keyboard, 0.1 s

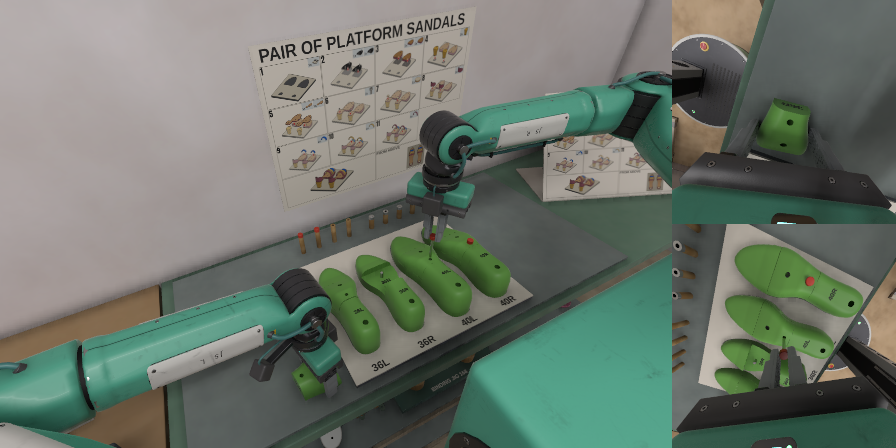R 162 456 519, 0 100 1, 84 1 -54, 12. L -82 590 307, 0 100 0, -62 0 78, 72. Base. Camera 614, -5 62 78, 100 8 0

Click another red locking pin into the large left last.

R> f1 x11 L> x9
